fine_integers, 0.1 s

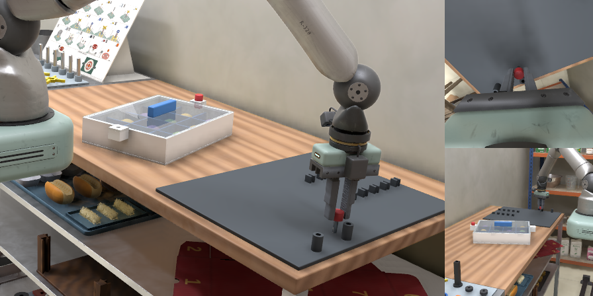R 441 -445 48, 0 0 -100, 93 -36 -1, 20. Base. Camera -457 -1086 499, 65 69 -31, 74 -66 8
44076,-44484,4809,-25858,-17771,49,2035,0,0,0

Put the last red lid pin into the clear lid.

44068,-44485,5105,-25858,-17772,58,31,0,-18,0
